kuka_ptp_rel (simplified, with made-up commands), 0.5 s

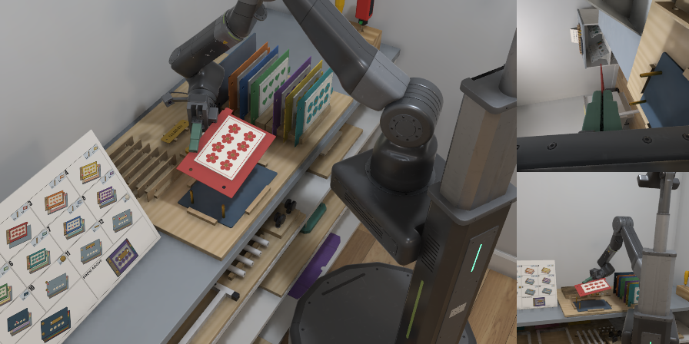R joints -38 58 76 68 92 -48, 305 425 942, -80 54 -25, 22 -11 -97, 1. Torso joints 474. Base. Camera -764 841 1961, 63 -35 -69, -49 -87 -1

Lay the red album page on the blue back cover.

PTP_REL {A1 -0.27, A2 8.20, A3 -3.58, A4 0.96, A5 0.46, A6 2.19}
GRIP(0.0)
